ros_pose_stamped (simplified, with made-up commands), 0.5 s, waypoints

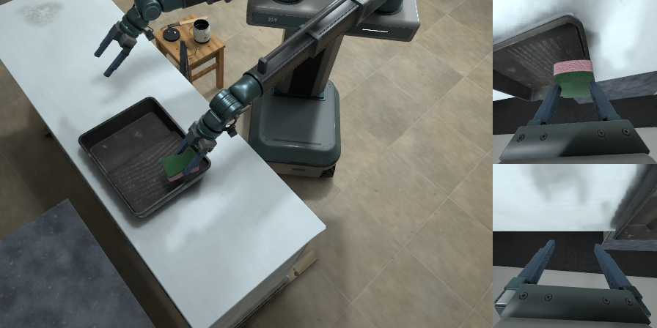R 424 -732 958, 41 -62 -67, 83 55 0, 80. L 729 -433 921, 30 -49 -82, 85 53 0, 51. Camera 1248 -258 1921, -47 1 -88, -9 99 6
right_pose: {position: {x: 0.4242, y: -0.7322, z: 0.9578}, orientation: {x: 0.431, y: 0.805, z: -0.193, w: 0.360}}
right_gripper: {position: 0.0800}
left_pose: {position: {x: 0.7288, y: -0.4328, z: 0.9213}, orientation: {x: 0.463, y: 0.834, z: -0.147, w: 0.262}}
left_gripper: {position: 0.0508}

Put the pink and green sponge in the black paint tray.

right_pose: {position: {x: 0.4242, y: -0.7322, z: 0.9579}, orientation: {x: 0.431, y: 0.805, z: -0.193, w: 0.360}}
left_pose: {position: {x: 0.6624, y: -0.5424, z: 0.9240}, orientation: {x: 0.449, y: 0.839, z: -0.147, w: 0.272}}
left_gripper: {position: 0.0490}
